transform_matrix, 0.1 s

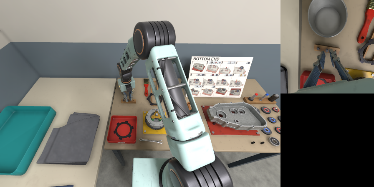R 523 232 53, 0 0 -100, 43 -90 0, 20. Base. Camera -4 137 752, 63 1 -77, 2 -100 0
matrix: 0.904 0.427 -0.002 0.523 0.427 -0.904 0.003 0.232 -0.001 -0.003 -1.000 0.053; gripper: 0.020
base: 0.000 0.000 0.000

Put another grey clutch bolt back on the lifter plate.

matrix: 0.905 0.426 -0.002 0.523 0.426 -0.905 0.003 0.232 -0.001 -0.003 -1.000 0.050
